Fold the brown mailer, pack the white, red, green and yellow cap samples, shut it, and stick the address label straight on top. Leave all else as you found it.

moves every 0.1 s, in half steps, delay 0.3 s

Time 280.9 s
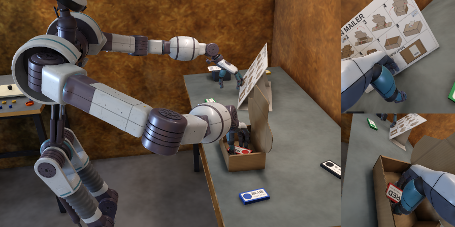C529 R561729582510599494559498581067t522514653i529601655m505601654e486637471 L575727747500600500404500527076t521490653i530394654m506393655e443650734

Ri500501500 L509500509500504500500
L510502511
L509502509500504500500
L508502507500504500500
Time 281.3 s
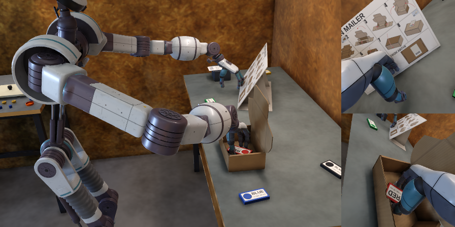C529 R561729582510599494559498581066t522514653i530601655m505601654e486637471 L576727749500600499404501529076t521490653i530394654m506393655e446650731

L509500509500504500500
L508500511503504501500
L508500511503504501500
L509502509500504500500
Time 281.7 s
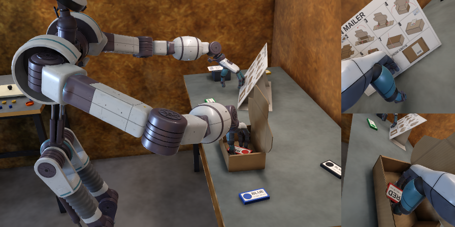C529 R561729582510599494559498581067t522514653i530601655m505601654e486637471 L578727750500600499405501532076t521490653i530394654m506393655e450651729

L511502508500504500500
L510502511500504500500m500500499
L510502511501504502500
L510502511501504502500
